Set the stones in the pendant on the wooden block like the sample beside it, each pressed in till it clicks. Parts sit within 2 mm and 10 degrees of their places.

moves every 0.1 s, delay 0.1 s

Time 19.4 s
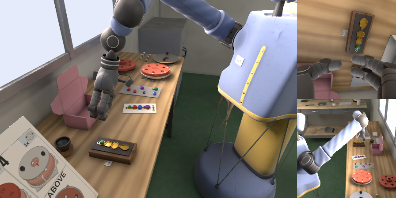C531 R459598401473595482484477404020t500478659i515520660m485521660e505495526

R513484548487507518500e500488569
R516488549487508518500e502492564
R517495549487508517500e502497557
R517500549487508517500e502500548
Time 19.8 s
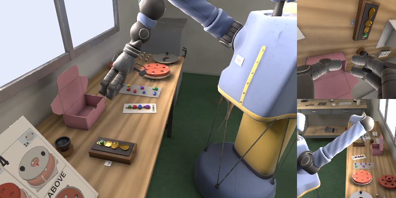C531 R463592421446578469482453413020t500478659i515520660m485521660e506490554

R516506549488507516500e501504539
R514509546491507513500e500505528
R511510539495506507500e500504519
R507510531499506500500e501502515
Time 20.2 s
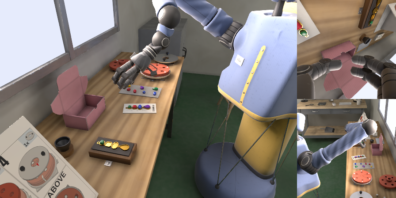C531 R469594442429560464486436424020t500478659i515520660m485521660e507491567

R504510529503506492500e502503520
R503510529505505486500e504504526
R502510531507505482500
R502511532508506480500
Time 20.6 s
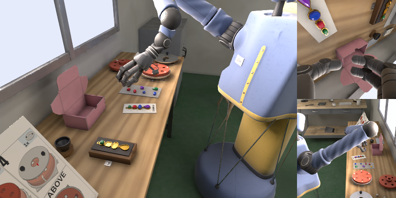C531 R471600455434570471472442424020t500478659i515520660m485521660e509492577

R501513531508506478500
R500514531508506477500
R499514533507506477500e499511518
R499514533507506478500
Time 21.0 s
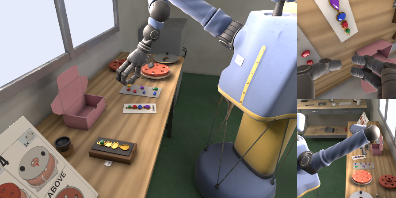C531 R471606470458590485450463422020t500478659i515520660m485521660e509496586

R499515533507506478500
R499517532507505478500e497509507
R498518532506503481500e498507506
R498517531504502485500e497511508
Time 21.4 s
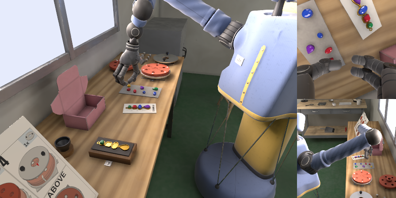C531 R471614484488599495436488424020t500478659i515521660m485521660e508499590

R500516526503502490500
R500513519
R500507509
hold
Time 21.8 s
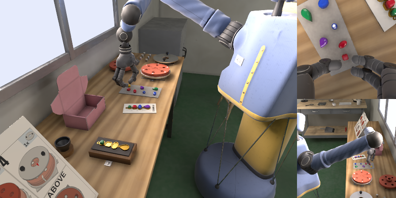C531 R471621495500600499434499425020t500478659i515520660m485521660e508503594

hold
R501498499500500500500
R501500499
R501505499501500500500
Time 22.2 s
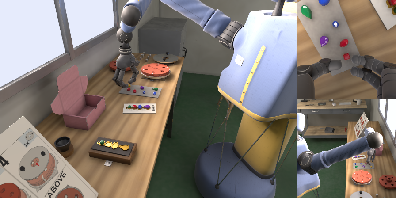C531 R471621495500600499434499425020t500478659i515521660m485521660e508503594

R501511499502501499500
R501514499
R501513499500500500500
R501506500
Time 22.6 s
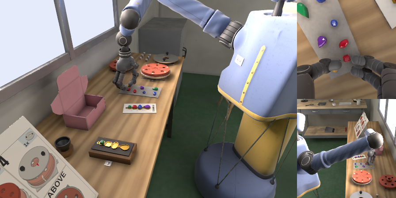C531 R471626495501600500433501426020t500478659i515521660m485521660e505506592

hold
hold
R502499499
Rt500504499i500496500m500496500
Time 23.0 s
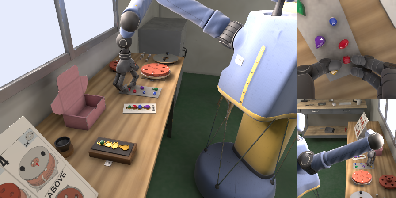C531 R471627495500600500433500425020t500478659i515521660m485521660e505507593

R501500500i500495500
Rt500504500i500495500m500495500e500500499
R501500499t500503500i500495500m500495500
R501500499t500503500i500495500m500495500
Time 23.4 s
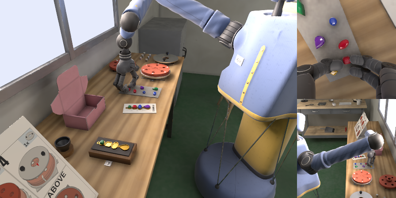C531 R471628495500600500433500425012t500482659i515516660m485516660e505506592

Rt500498500i500500499m500495501
Ri500500499m500495500
Rm500495500
Rt500502499i500499499m500500499
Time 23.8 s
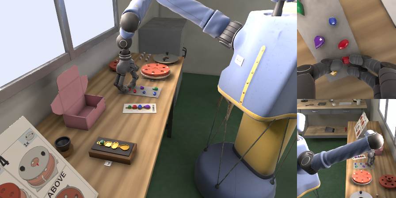C531 R471628495500600500433500425010t500481659i515515660m485510660e505506592

Rt500504498i500497499m500500499
Rt500505498m500500499
hold
hold
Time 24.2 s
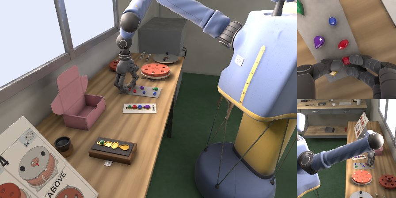C531 R471628495500600500433500425008t500482658i515515660m485509659e505506592

R501498499t500503499
hold
hold
Ri500495498m500499500
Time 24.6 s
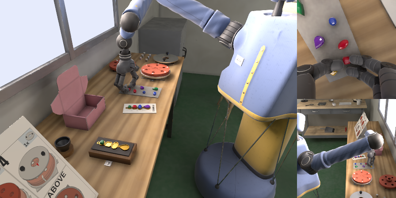C531 R471628495500600500433500425008t500482659i515516660m485509659e505506592

R501495499
R501488498
R502480493500499502500
R503473486499497504500
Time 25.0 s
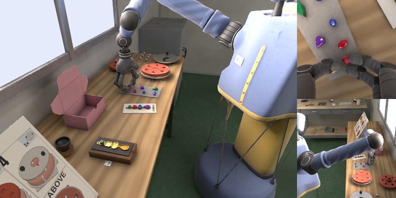C531 R471624494499600500434499425007t500482659i515515660m485508659e506504592

R504471478498492509500e507483494
R505472473497487514500e509481495
R505475471497482519500e509482497
R505478471497477521500e509485498
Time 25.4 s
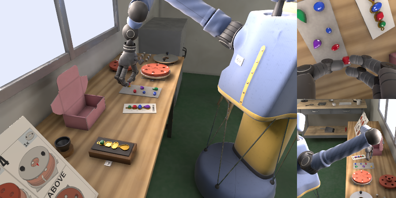C531 R471613483481598494450485415007t500482659i515515660m485508659e510496589

R505480471499473522500e508486496
R505482471502470522500e506489494
R504483470504469523500e504490492
R504484471505470524500e502492490
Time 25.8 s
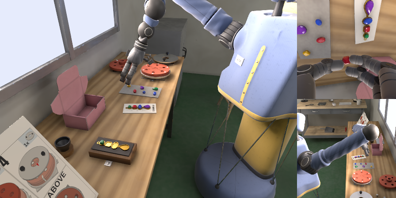C531 R472605470455588483496479402007t500482659i515515660m485508659e513489585

R504484471506472525500e501492487
R504485471508473526500e499494485
R504486470509474526500e498497481
R502487469511475526500e496498479
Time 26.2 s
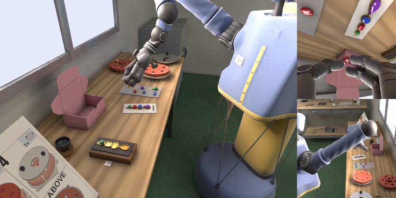C531 R473598457435570470541498409007t500482659i515515660m485508659e514485577

R501489468513476522500e495500480
R499492469516478516500e495500482
R498495467520477510500e496500484
R497499462525474506500e497499480
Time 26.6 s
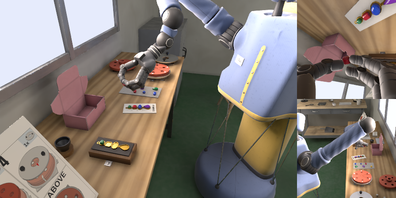C531 R472595444431562462566531431007t500482659i515515660m485508659e513483567

R496502459529471502500e498498475
R496504459530469500500e499498469
R496504459530468498500e499498464
R497505460528467497500e499499458
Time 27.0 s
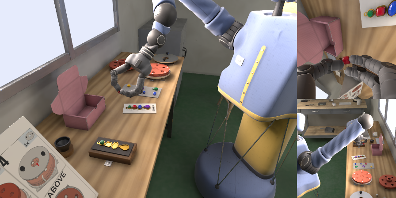C531 R470598426448578466585550484007t500482659i515515660m485508659e513481553

R497506460526466496500e501499453
R497507461525465495500e503500446
R497508460523464494500e504503441
R496508460521464493500e507506436
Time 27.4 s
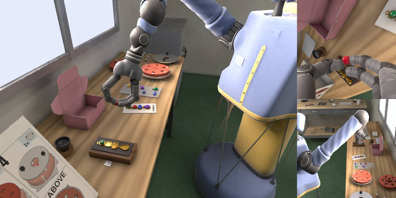C531 R468602410470592477580538546007t500482659i515515660m485508659e514480530

R496508461519465491500e508512430
R496508460518468489500e503526427
R497509459515474489500e497541427
R497513458511481490500e498550427
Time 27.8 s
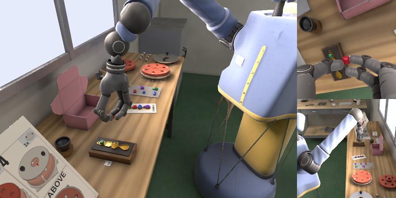C531 R467606393493599493553510584007t500482659i515515660m485508659e516490499

R498512463507487493500e502547436
R501510471504493497500e504536454
R502506483
R501503493
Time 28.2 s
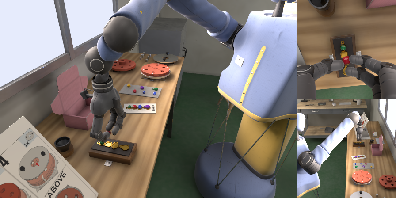C531 R466611380500600500542500591007t500482659i515515660m485508659e518503480

R500500499
R500499501500500500500
hold
hold
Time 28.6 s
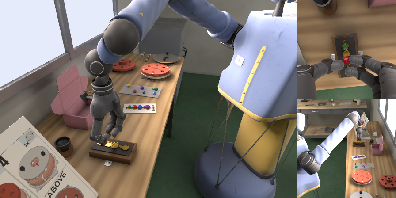C531 R466611380500600500542500591007t500482659i515515660m485508659e518504479

R500505500500502500500
R500512500500505500500
R500517500500506500500
R500518500500505500500
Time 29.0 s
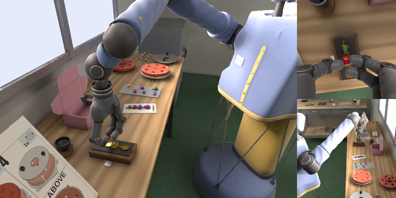C531 R466616380501600500547500588007t500482659i515515660m485508659e516507479

R501514500
R501508500
hold
hold
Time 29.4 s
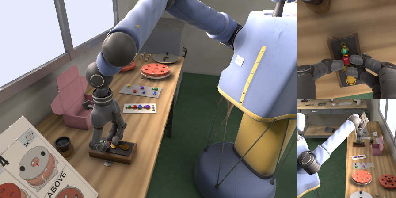C531 R466620380500600500549500587007t500482659i515515661m485508659e514510479

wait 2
Rt500501500i500497499
Rt500499500i500499500
Rt500498500i500502500m500502500
Rt500497500i500503500m500503500
Rt500496500i500505500m500505500
Rt500496500i500505500m500509500
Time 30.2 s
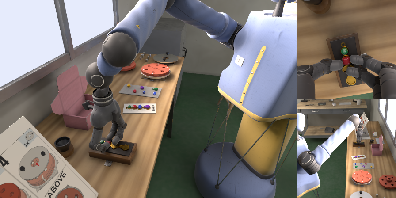C531 R466620380501600500549500587013t500479659i515518660m485511659e514510479

Rt500498500m500508501
Rt500501500i500501500m500506501
Ri500499500
hold
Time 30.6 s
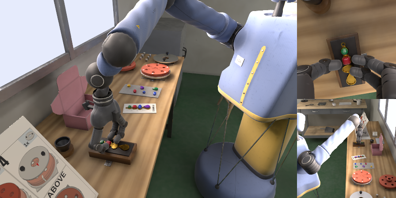C531 R466620380501600500549500587019t500479659i515520660m485519660e514510479

R501497500
R501492500
R502489501
R502490503
R502493507500501501500
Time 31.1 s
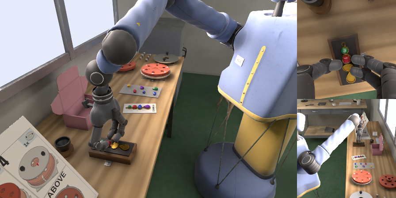C531 R466617380500600500549500587018t500479659i515520660m485519660e515508480

R503496512
R503499512500500500500
R502502509
R502505504
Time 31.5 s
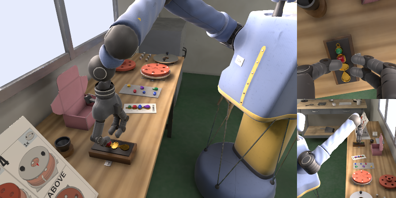C531 R466617385500600500550500587018t500479659i515520660m485519660e513506485

R501509501
R501511499
R501515500
R501516501t500498503
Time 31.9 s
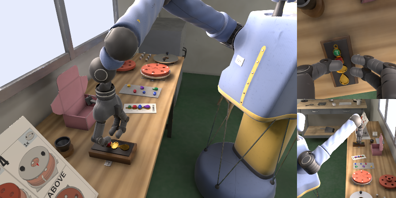C531 R466619385499600499550501587016t500481655i515520660m485519660e512508486

Rt500497505
hold
Rt500496508
Rt500495508
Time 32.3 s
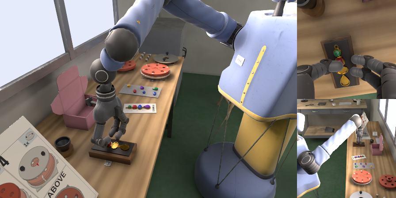C531 R466620384499600498550502587016t500481654i515520660m485519660e511508486

R502507502t500488510i500505500m500506501
R502497502t500486510m500506500
R504485506501500500500t500485510
R506472512500500501500t500486508
R510466521498498505500t500496501
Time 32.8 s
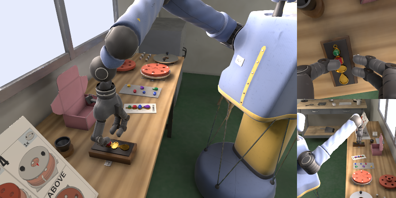C531 R467616387499600499550502587034t500469663i515524660m485525660e512503490

R514468527494496510500t500505496
R515474532491495514500t500507495
R516477536490493517500t500505496e496471570
R518480538490491520500
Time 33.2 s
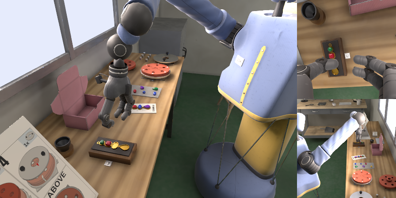C531 R472603398482598488543518589031t500472660i515525660m485525660e510490517

R521481538491489521500t500501499
R521484539492489522500
R521486541494490523500
R522490542495491524500e513481540
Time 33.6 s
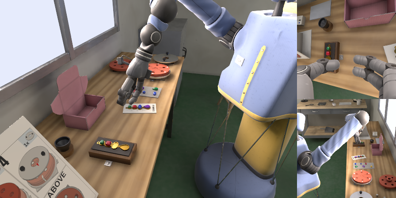C531 R479596415455585471519541589029t500473659i515525660m485525660e514479542

R522494542497491524500e513483529
R522499540499492522500e511488518
R519503536502494516500e508492510
R516507533507495509500e506494507
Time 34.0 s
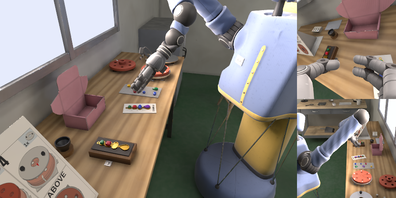C531 R488593433435565461492546588029t500473659i515525660m485525660e520473551

R514509530512495502500e504495511
R513511529515495495500e504498517
R511512529518496489500
R511512529520495485500
